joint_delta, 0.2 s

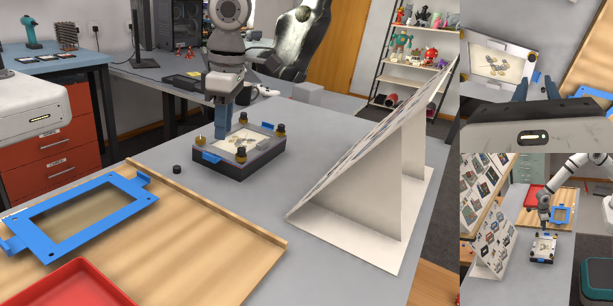R joints -26 40 93 0 47 9, 582 255 112, 0 0 -100, 29 -96 0, 34. Torso joints 569. Base. Camera 881 -238 369, -44 77 -47, 85 52 6

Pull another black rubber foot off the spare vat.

R499539426500532500500
